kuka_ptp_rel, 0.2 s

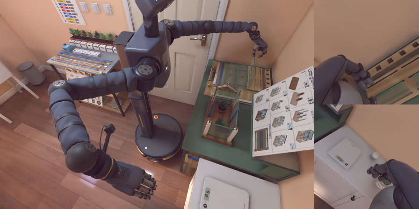R joints 75 144 -74 105 127 -66 -42, 160 -620 358, 0 0 -100, 100 0 0, 96, tips 15 -12 123, 21 106 124, 4 106 125, -13 107 122, -28 104 102. L joints 73 43 -66 35 90 -51 -21, 725 467 177, 3 -7 -100, -99 11 -3, 20, tips 15 -29 124, 23 -64 126, 7 -64 125, -10 -40 66, -21 -39 59. Torso joints 775. Base. Camera 299 -697 913, -22 57 -79, 96 27 -8

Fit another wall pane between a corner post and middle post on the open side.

R: PTP_REL {A1 0.03, A2 0.13, A3 0.05, A4 0.11, A5 0.02, A6 -0.03, A7 0.01}
L: PTP_REL {A1 -1.80, A2 1.01, A3 0.48, A4 1.87, A5 0.08, A6 1.93, A7 0.22}
L: GRIP(20.4)
